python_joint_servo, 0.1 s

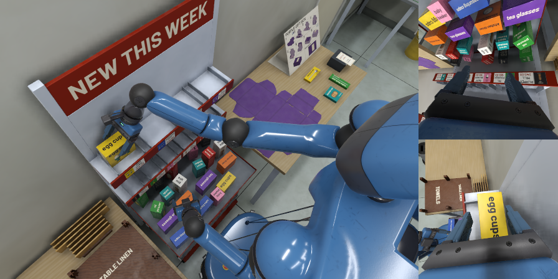R joints -30 70 45 25 -88 122, 680 245 1325, 14 58 -81, 98 0 18, 74. L joints 6 -21 123 25 -68 -38, 431 164 1008, 58 -33 -74, 50 87 0, 79. Torso joints 831. Base. Camera 191 387 2160, 28 -40 -87, -74 -67 7
right.servo_j([-0.529, 1.221, 0.784, 0.438, -1.533, 2.133])
right.gripper.move(0.074)
left.servo_j([0.103, -0.366, 2.152, 0.436, -1.193, -0.664])
left.gripper.move(0.079)
torso.move(0.831)
base.move(0.000, 0.000, 0.000)

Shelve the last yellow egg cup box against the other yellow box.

right.servo_j([-0.519, 1.210, 0.903, 0.444, -1.636, 2.171])
